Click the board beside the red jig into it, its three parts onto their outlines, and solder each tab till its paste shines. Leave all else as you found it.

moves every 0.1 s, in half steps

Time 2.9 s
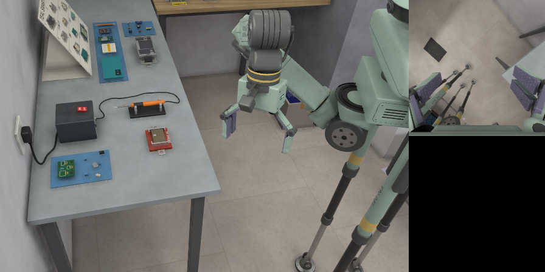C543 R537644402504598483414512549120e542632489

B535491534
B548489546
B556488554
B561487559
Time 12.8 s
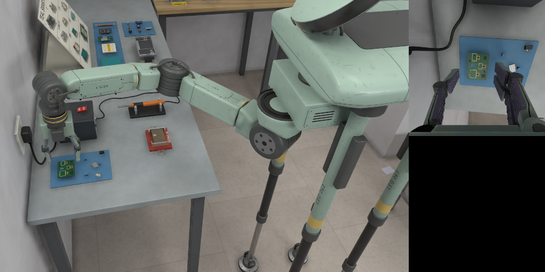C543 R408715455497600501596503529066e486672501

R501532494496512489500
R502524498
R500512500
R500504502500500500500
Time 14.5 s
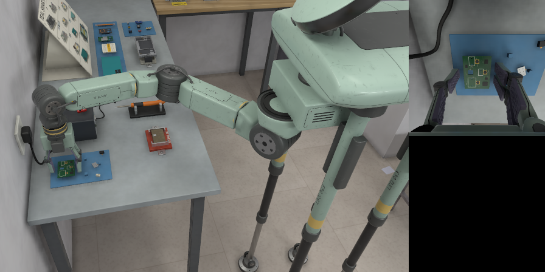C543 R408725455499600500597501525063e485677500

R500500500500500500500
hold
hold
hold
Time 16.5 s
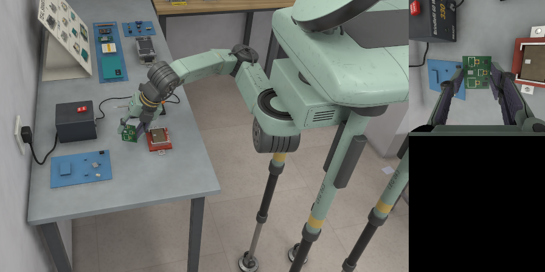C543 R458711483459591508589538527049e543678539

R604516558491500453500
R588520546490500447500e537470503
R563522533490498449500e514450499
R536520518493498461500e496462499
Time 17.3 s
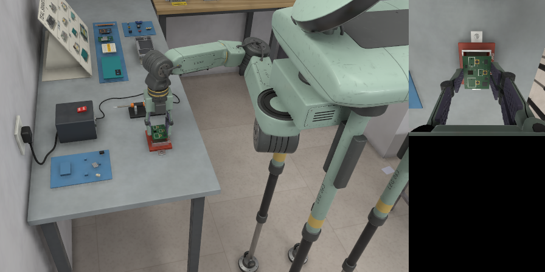C543 R476718493500600500597500525049e552672540

R500500500
hold
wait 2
R498506502501500504500
R496510503503500507500
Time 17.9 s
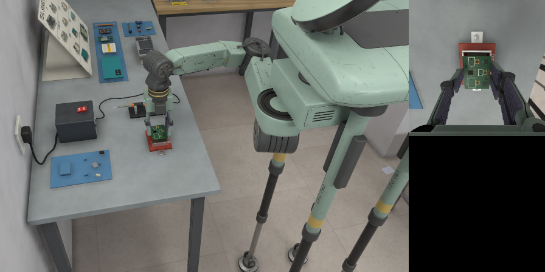C543 R476718493498600500597502525049e552672540

R497512505503500507500
R497512505503500507500
R499512504
R500512500
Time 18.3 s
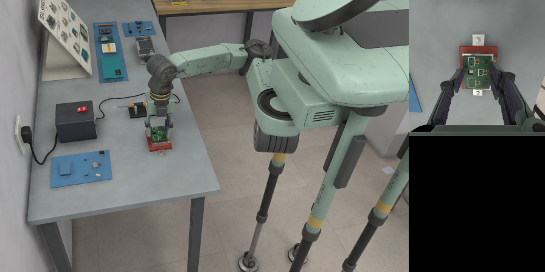C543 R475721494494600502597506526049e555674540

hold
R502502498
R504500497
hold
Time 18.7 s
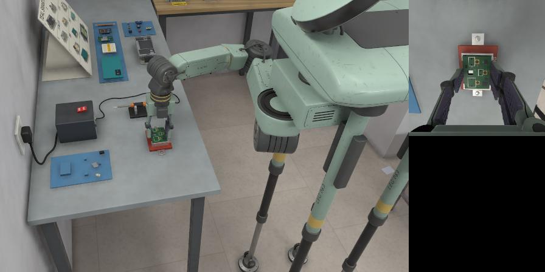C543 R476721494494600502597506525049e555674540

R502502500499500496500
R500504500497500493500
R500506500496500491500
R500508500497500493500
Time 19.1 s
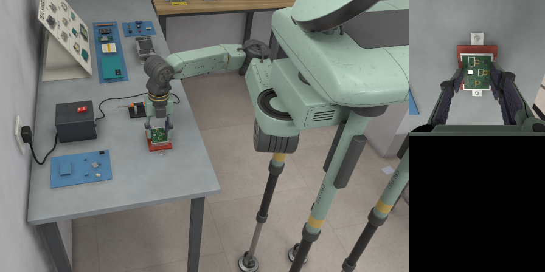C543 R476722494498600500597501525049e553674540

R500510500
R500514500
R500518500
R500522500
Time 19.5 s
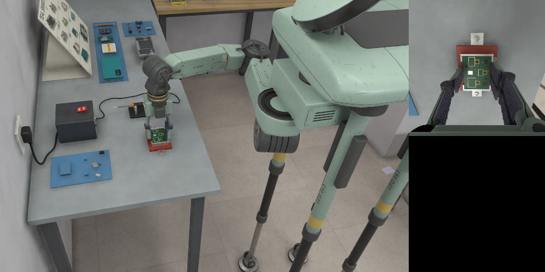C543 R476722494499600500597501525050e552674540

R500526500
R500530500
hold
hold
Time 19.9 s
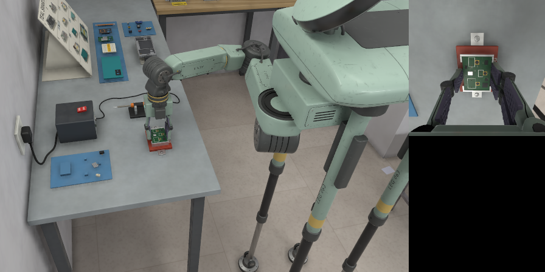C543 R476723494499600500597501525049e552675540

hold
R500518500
R500512500500500500500
R500508500
R500504500
R500500500
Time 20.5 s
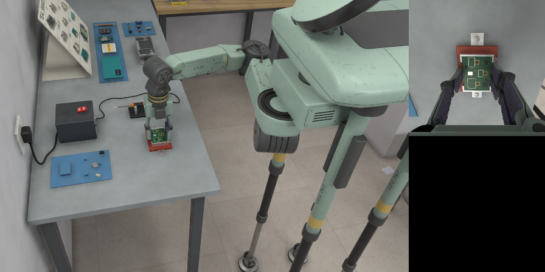C543 R476723494499600500597501525049e553675540

R500498500
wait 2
R500498500500500500510
R500498500500500500509
R500498500
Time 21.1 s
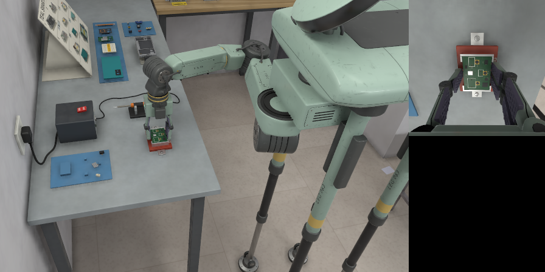C543 R476723494499600500597501526057e553674540

hold
hold
hold
R495484497501496504500
R489466494503490507500
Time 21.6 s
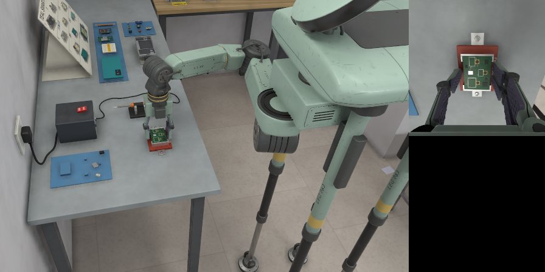C543 R475722494498600500596502526059e553674540

R482462489507480515500
R475466484511468524472
R465470476514456532500
R456470472519450535500
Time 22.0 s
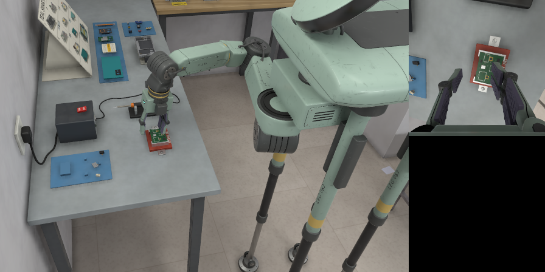C543 R470714490482598505587514547051e552672540

R449474467522446532500
R444478464526444528500
R442484460528444521500
R439488459529444513500
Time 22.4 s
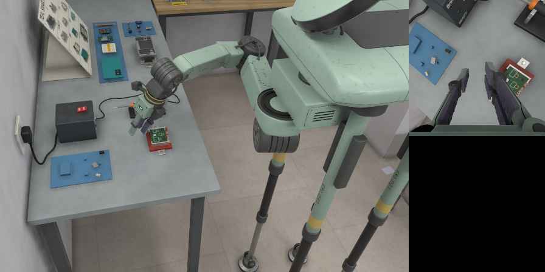C543 R459709483459591510558517580031e547670539

R437492457529442505500
R437496455530442498500
R437502455529440491500
R441506456525442483500
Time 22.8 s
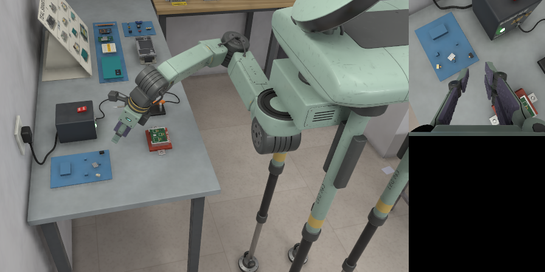C543 R446709474456589511520498598031e531665535

R444512460520442476500
R448516461515444471500
R455522464510444466500
R462526469505446462500e422514456
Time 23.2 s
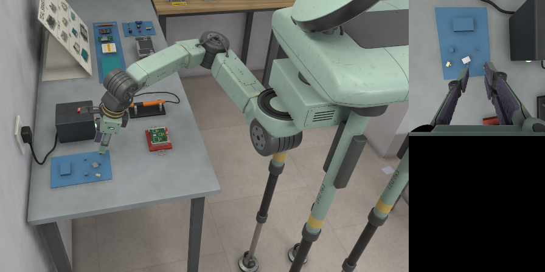C543 R435712465472596507478487597031e515662526

R469530475501452463500
R476532480500458465500
R485528486497466474500
R490524492496474480500
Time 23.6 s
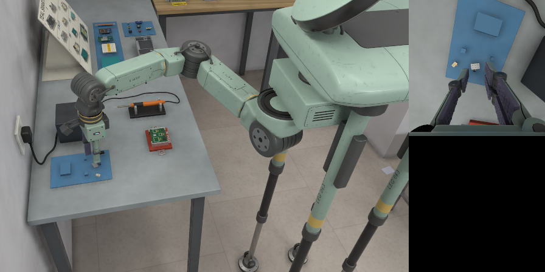C543 R429718461495600501447497585031e502666518

R495522497498486490500
R498518498499494496500
R500510500
R500504500
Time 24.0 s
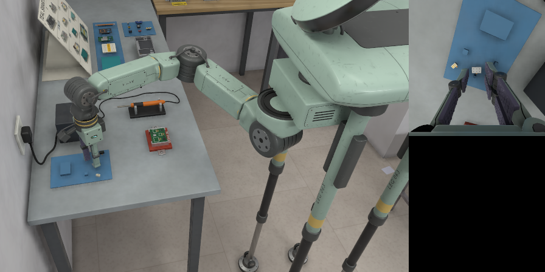C543 R429722461500600500441500581031e499668516

hold
hold
hold
R500510500
R500518500
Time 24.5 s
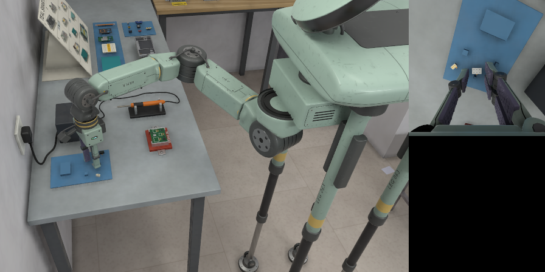C543 R429723460500600500441500581031e500669516

R500520500
R500514500
hold
hold
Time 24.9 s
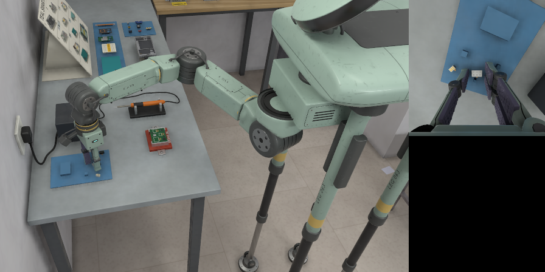C543 R429725460500600500441500581031e500670517

R500500500500500500470
hold
hold
hold
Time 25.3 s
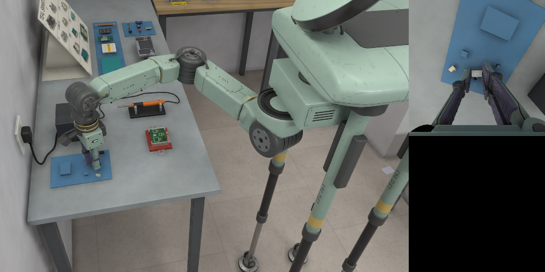C543 R429725460500600500441500581020e500670517

hold
hold
hold
hold
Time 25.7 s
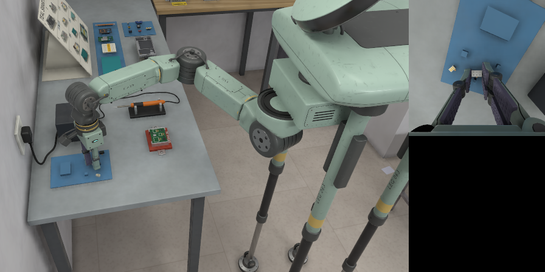C543 R429725460500600500441500581019e499670517

hold
hold
R505484505501500506500
R514470510503502514500
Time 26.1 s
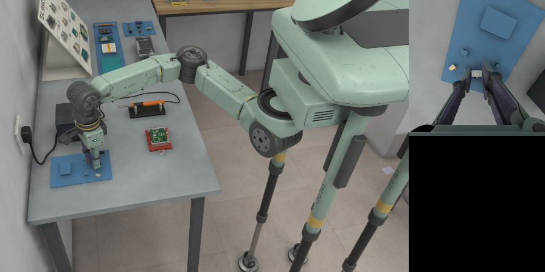C543 R429723461497600501442498581019e500670517

R526460518506506529500
R538462527508510541500
R559462542508516551500
R581462554506518552500e640496573
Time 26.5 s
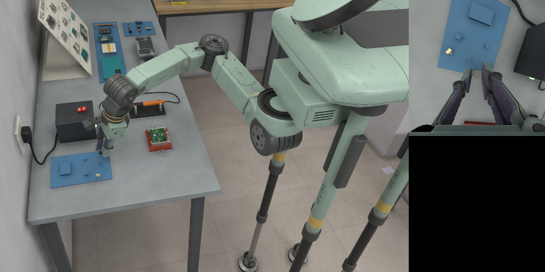C543 R439715468466594508453476585019e517665528

R597466561499520539500
R603478562495520517500
R606492564490520490500
R605504562485520466500
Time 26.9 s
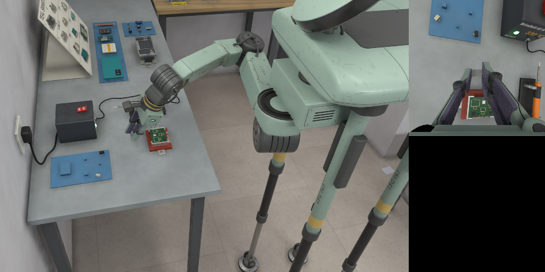C543 R461711481460591509468477592019e546666539

R585516549483518452500
R562522535484514448500
R541524521487510454500
R525522512491508463500
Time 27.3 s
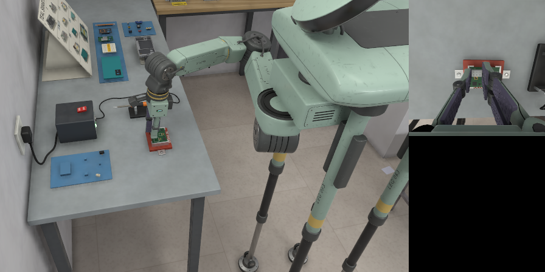C543 R473716488492600501473496596019e551666539

R513520506496504476500
R507518503498502488500
hold
R500504500
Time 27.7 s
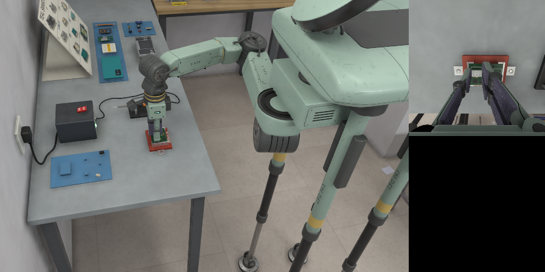C543 R474719489500600500475500597019e549666539

hold
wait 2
R500506498
R500510498
R500510498
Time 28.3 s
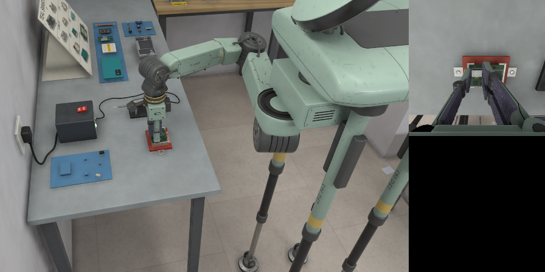C543 R474720488500600500475500597019e548667539

R500508498
R500510500
R500512500
R500516500
